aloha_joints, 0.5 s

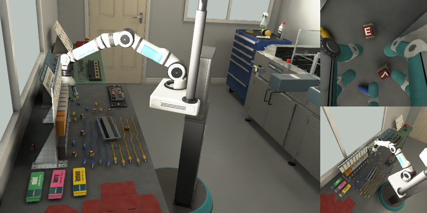R joints -9 57 64 18 63 73, 717 169 54, -8 26 -96, 28 -92 -27, 62, tips 0 -39 146, 37 -12 146, 23 32 147, -23 32 147, -37 -12 146. Torso joints 693. Base. Camera -221 1751 883, 19 -89 -42, -97 -24 8
[-0.150, 0.988, 1.120, 0.306, 1.095, 1.273, 0.39, 0.000, -0.039, 0.146, 0.037, -0.012, 0.146, 0.023, 0.032, 0.147, -0.023, 0.032, 0.147, -0.037, -0.012, 0.146, 0.693, 0.000, 0.000, 0.000]

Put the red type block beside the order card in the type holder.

[-0.149, 1.020, 1.117, 0.312, 1.067, 1.262, 0.32, 0.000, -0.032, 0.147, 0.033, -0.010, 0.146, 0.019, 0.026, 0.147, -0.019, 0.025, 0.147, -0.033, -0.010, 0.146, 0.693, 0.000, 0.000, 0.000]
